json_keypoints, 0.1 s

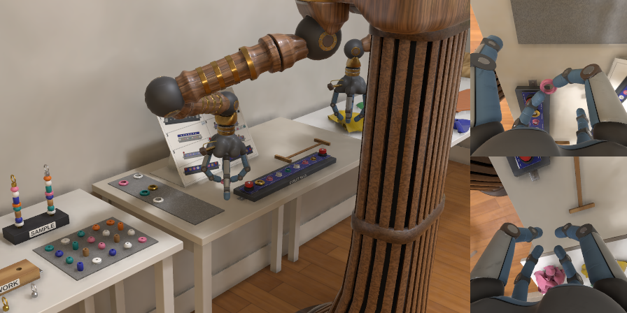R 318 -497 146, 0 0 -100, 37 -93 0, 42, tips 0 -31 179, 31 1 179, 0 31 179, -31 0 179. L 441 183 63, 0 0 -100, 78 62 0, 29, tips 0 25 163, 117 0 176, 0 -24 163, -119 0 176. Base. Camera -725 1727 942, 55 -75 -38, -81 -59 1
{"right": {"points": [318.2, -496.3, 266.2, 306.7, -468.2, 146.1, 329.5, -525.4, 146.3], "thumb": [0.0, -30.5, 178.5], "index": [30.6, 0.5, 178.6], "middle": [0.1, 30.7, 178.6], "ring": [-30.5, 0.1, 179.0]}, "left": {"points": [440.5, 182.8, 183.4, 459.7, 197.9, 63.4, 421.7, 167.5, 63.4], "thumb": [0.0, 24.6, 163.2], "index": [117.4, -0.3, 175.7], "middle": [0.1, -23.7, 163.5], "ring": [-118.7, 0.1, 175.9]}, "base": [0.0, 0.0, 0.000]}

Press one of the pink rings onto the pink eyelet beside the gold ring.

{"right": {"points": [318.0, -496.4, 266.1, 306.7, -468.3, 146.1, 329.3, -525.2, 146.2], "thumb": [0.0, -29.8, 178.5], "index": [31.5, 1.0, 179.0], "middle": [0.2, 30.8, 178.6], "ring": [-30.1, 0.2, 178.9]}, "left": {"points": [423.1, 135.2, 183.1, 436.4, 145.2, 63.1, 410.1, 124.3, 63.2], "thumb": [0.0, 18.5, 159.2], "index": [115.9, -0.3, 176.6], "middle": [0.1, -13.7, 157.4], "ring": [-116.2, 0.1, 176.7]}, "base": [0.0, 0.1, 0.000]}
